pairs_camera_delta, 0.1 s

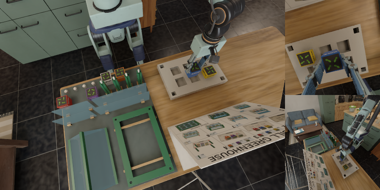R 244 -132 638, 3 37 93, -95 29 -8, 50. Base. Camera 673, -4 -37 -93

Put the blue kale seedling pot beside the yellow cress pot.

position x=+24 y=+10 z=+1 rotation rx=-0.3 ry=+0.5 rz=-0.2 grip=-10 | base forward=+0 left=+0 turn_left=+0.0
